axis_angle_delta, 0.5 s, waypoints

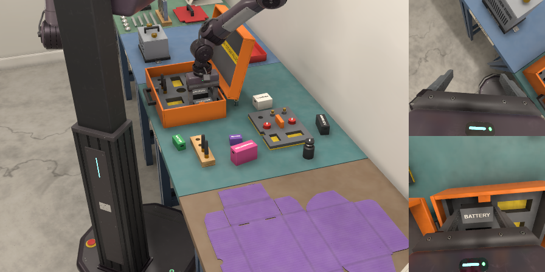R 236 -195 847, 0 0 -100, -65 76 0, 79. L 338 337 969, 34 0 -94, 0 -100 0, 110. Base. Camera -1229 -908 1817, 74 36 -57, 42 -91 -3

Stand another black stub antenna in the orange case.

right position: -0.1 -0.1 1.8; gripper: 7.9
left position: 0.0 0.0 0.0
base: 0.0 0.0 0.0
